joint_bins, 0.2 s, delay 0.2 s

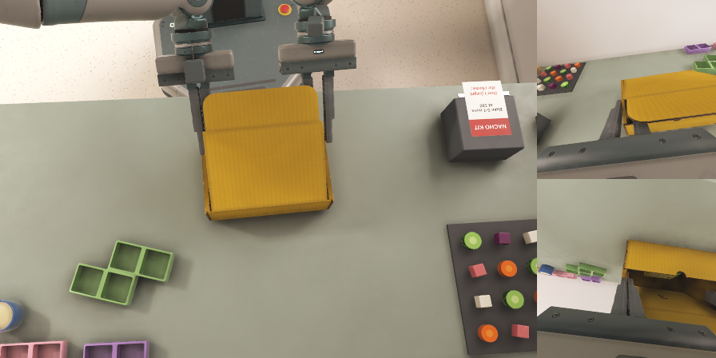R joints 114 23 -116 133 -136 87 121, 624 -90 97, 81 -5 -58, 6 100 0, 2. L joints 121 28 -127 134 38 -73 119, 637 118 100, 82 -5 -57, -6 -100 0, 19. Torso joints 529. Base. Camera 922 -28 899, -26 5 -96, 16 99 1

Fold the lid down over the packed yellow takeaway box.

128 128 128 128 128 128 128 0 136 135 129 136 139 130 123 43 128 128 128 128
